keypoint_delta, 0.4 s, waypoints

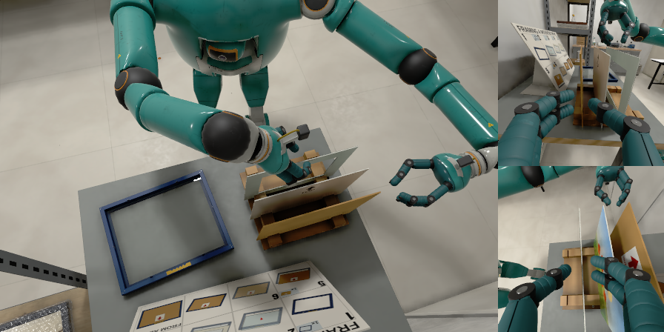R 109 616 302, 57 78 24, 29 8 -95, 27, tips 0 -22 146, 12 21 147, -12 22 147. L 353 703 269, -94 19 -29, -30 -1 95, 19, tips 0 19 146, 12 -18 146, -12 -18 146. Camera 858, 2 91 42, 100 -2 0

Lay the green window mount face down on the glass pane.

R508530504504503485495499515t500508500i500490500m500492500 L499500500502500495500500504t500500500i500500500m500500500
